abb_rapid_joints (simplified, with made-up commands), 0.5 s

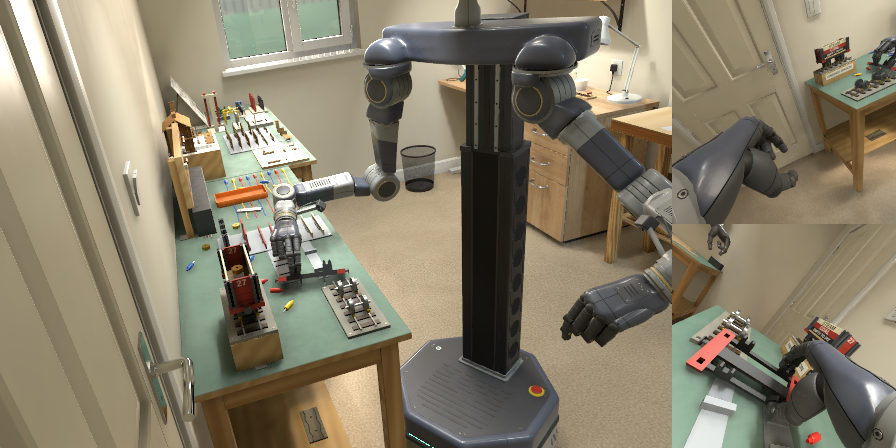R joints 87 14 -59 83 81 -78 -87, 460 -253 45, 37 39 -84, 56 63 54, 52, tips 15 14 124, 24 81 125, 7 81 125, -10 40 61, -21 40 55. L joints 80 54 -56 61 96 -89 -58, 451 448 142, 3 -40 -92, -83 51 -25, 18, tips 15 -24 124, 15 -69 125, 6 -43 74, -10 -40 66, -22 -39 60. Torso joints 614. Base. Camera 1193 668 719, -63 -65 -43, -67 73 -11
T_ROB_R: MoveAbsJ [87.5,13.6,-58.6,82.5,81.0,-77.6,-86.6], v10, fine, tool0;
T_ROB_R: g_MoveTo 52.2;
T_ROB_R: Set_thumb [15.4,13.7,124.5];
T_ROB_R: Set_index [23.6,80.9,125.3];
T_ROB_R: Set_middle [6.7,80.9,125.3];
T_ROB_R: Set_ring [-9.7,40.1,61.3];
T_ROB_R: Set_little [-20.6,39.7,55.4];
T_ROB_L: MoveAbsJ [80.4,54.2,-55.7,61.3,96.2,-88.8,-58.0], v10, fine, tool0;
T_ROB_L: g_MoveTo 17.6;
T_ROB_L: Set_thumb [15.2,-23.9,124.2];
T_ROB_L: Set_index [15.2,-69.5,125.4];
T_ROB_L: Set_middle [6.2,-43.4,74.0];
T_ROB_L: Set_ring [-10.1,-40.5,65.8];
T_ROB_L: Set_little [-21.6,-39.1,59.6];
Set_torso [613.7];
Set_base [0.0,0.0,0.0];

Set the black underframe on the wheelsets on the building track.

T_ROB_R: g_MoveTo 37.4;
T_ROB_R: Set_thumb [17.3,43.5,118.3];
T_ROB_R: Set_index [22.4,66.4,123.3];
T_ROB_R: Set_middle [6.3,65.3,122.0];
T_ROB_R: Set_ring [-9.7,40.6,57.7];
T_ROB_R: Set_little [-20.9,40.2,53.1];
T_ROB_L: g_MoveTo 50.4;
T_ROB_L: Set_thumb [15.1,-0.8,125.4];
T_ROB_L: Set_index [16.7,-94.6,126.7];
T_ROB_L: Set_middle [4.7,-64.3,111.8];
T_ROB_L: Set_little [-21.3,-39.1,59.7];
Set_base [-0.1,0.3,0.0];
